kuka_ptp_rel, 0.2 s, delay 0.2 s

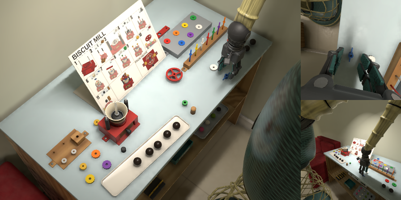R joints 129 43 -7 131 60 24 3, 442 -446 860, 0 0 -100, 98 -18 0, 51. Torso joints 792. Base. Camera 146 552 2062, 33 -46 -83, -81 -58 0

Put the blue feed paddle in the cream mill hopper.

PTP_REL {A1 -2.45, A2 1.44, A3 1.62, A4 -1.01, A5 -2.03, A6 1.11, A7 0.49}
GRIP(30.3)
